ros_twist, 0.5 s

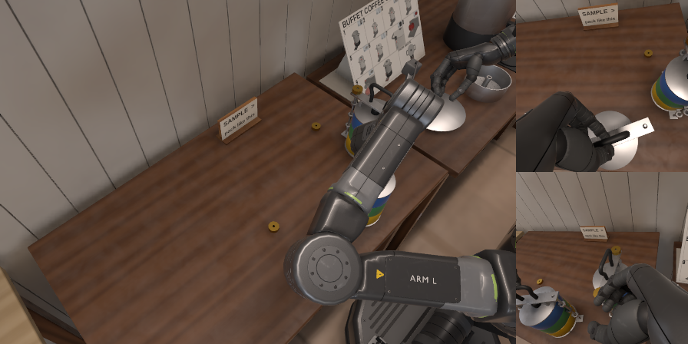R 359 -139 271, -17 74 -65, 98 7 -17, 20, tips 15 29 124, 21 65 125, 4 64 125, -12 65 121, -27 68 110. L 370 98 242, -27 -43 -86, -84 -34 43, 0, tips 15 -36 124, 16 -55 126, 7 -45 65, -10 -42 58, -22 -41 52. Base. Camera 181 647 883, 43 -40 -81, -70 -72 -1

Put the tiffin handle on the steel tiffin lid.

right_twist: {linear: {x: 0.000, y: 0.000, z: 0.000}, angular: {x: 0.00, y: 0.00, z: 0.00}}
right_gripper: {position: 0.021}
right_thumb: {thumb_x: 0.000, thumb_y: 0.000, thumb_z: 0.000}
right_index: {index_x: 0.000, index_y: 0.000, index_z: 0.000}
right_middle: {middle_x: 0.000, middle_y: 0.000, middle_z: 0.000}
right_ring: {ring_x: 0.000, ring_y: 0.000, ring_z: 0.000}
right_little: {little_x: 0.000, little_y: 0.000, little_z: 0.000}
left_twist: {linear: {x: 0.000, y: 0.000, z: -0.020}, angular: {x: 0.00, y: -0.02, z: 0.00}}
left_gripper: {position: 0.000}
left_thumb: {thumb_x: -0.001, thumb_y: 0.015, thumb_z: 0.003}
left_index: {index_x: -0.002, index_y: -0.016, index_z: 0.005}
left_middle: {middle_x: 0.000, middle_y: 0.000, middle_z: 0.000}
left_ring: {ring_x: 0.000, ring_y: 0.000, ring_z: 0.000}
left_little: {little_x: 0.000, little_y: 0.000, little_z: 0.000}
cmd_vel: {linear: {x: 0.000, y: 0.000}, angular: {z: 0.000}}
